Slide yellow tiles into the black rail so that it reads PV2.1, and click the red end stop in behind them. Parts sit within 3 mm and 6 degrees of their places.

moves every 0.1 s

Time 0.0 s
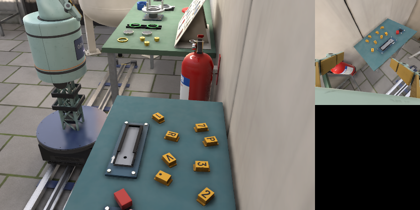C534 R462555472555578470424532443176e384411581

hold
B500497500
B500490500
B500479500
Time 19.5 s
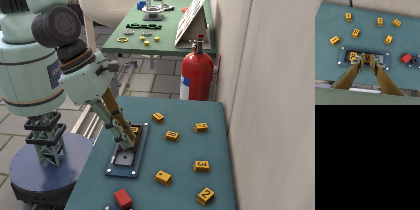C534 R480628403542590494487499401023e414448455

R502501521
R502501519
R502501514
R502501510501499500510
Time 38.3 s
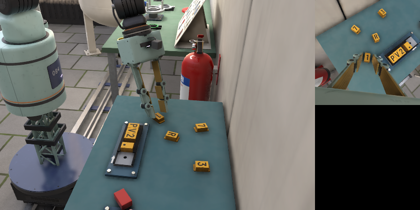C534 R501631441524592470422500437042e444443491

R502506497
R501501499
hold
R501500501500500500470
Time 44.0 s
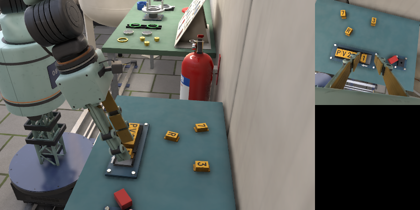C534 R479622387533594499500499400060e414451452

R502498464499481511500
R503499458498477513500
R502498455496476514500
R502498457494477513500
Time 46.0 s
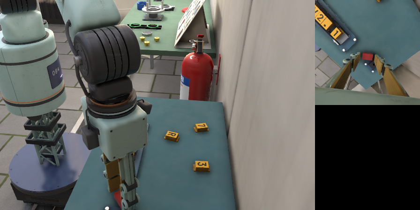C534 R481631356500600500555500416060e429477437

hold
R500500500500500500471
hold
hold
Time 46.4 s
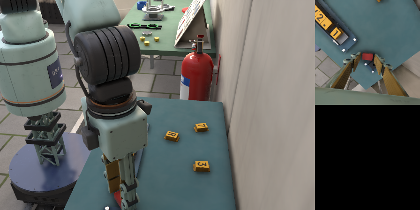C534 R481631356500600500555500416052e429477437

hold
hold
hold
hold
hold
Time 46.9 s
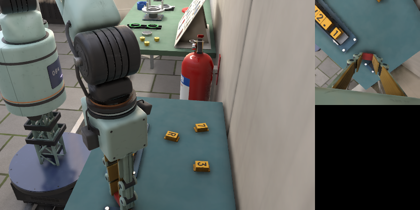C534 R481631356500600500555500416041e429477437

R500491500
R500483501500499500500
R499478508500493500500
R499480516500485500500
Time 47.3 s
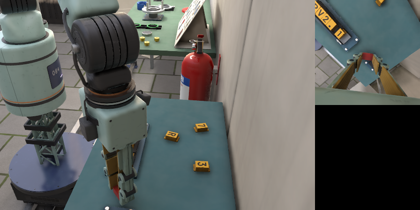C534 R481625357500600499559499419041e428473439

R498486526500476500500
R497495533501468501500
R497500535501467501500
R497500534501468501500
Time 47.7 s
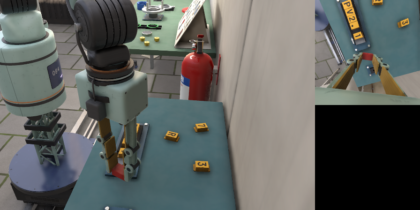C534 R480622370501600498587499452041e427463447

R497500530502472501500
R498502523502477501500
R498508516502485501500
R500513510501492501500
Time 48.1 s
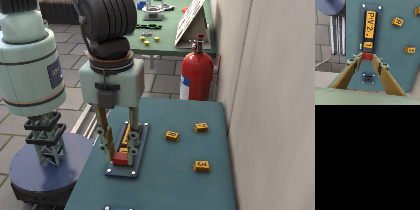C534 R478623381500600499599500485041e427459452

R501511507
R501505506
hold
R500501501
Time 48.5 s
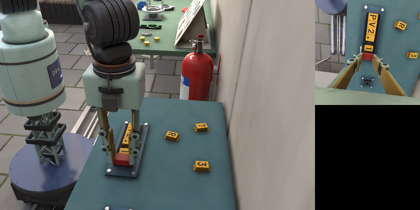C534 R479626383499600499599500487041e429459452

hold
hold
R500500505
R501501510
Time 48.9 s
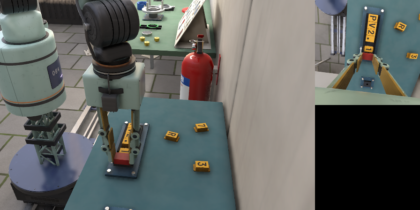C534 R479626385500600500599500487041e429459452

R502500513
R502500512
R501499510
R501500507
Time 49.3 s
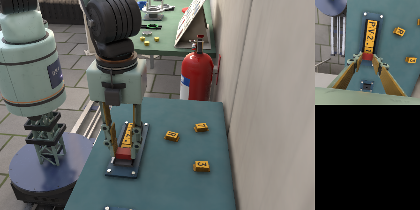C534 R479626390500600499599500487041e430457455

hold
R500501500
R500503499
R500505499
